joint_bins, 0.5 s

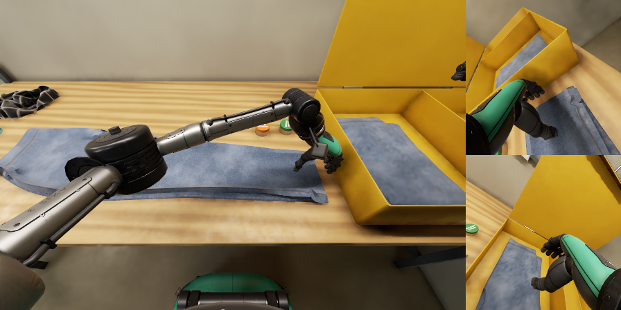R joints 68 110 -42 120 -94 58 -150, 447 -453 1107, 20 -4 -98, 96 -18 20, 60, tips 15 10 125, 21 84 126, 4 84 126, -12 84 122, -28 87 109. L joints 78 -4 -78 74 76 -63 -17, 426 -231 873, 0 4 -100, 0 100 4, 80, tips 15 0 125, 21 -94 126, 4 -94 125, -13 -95 122, -27 -92 108. Torso joints 225. Base. Head 0 42. Camera 146 0 1270, 64 0 -77, 0 -100 0

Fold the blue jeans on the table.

128 128 128 128 128 128 128 159 128 128 128 128 128 128 128 128 128 128 128 128 128 128 128 128 126 123 124 129 133 126 211 128 128 128 128 128 128 128 128 128 128 128 128 128 128 128 128 128 128 128 128 128
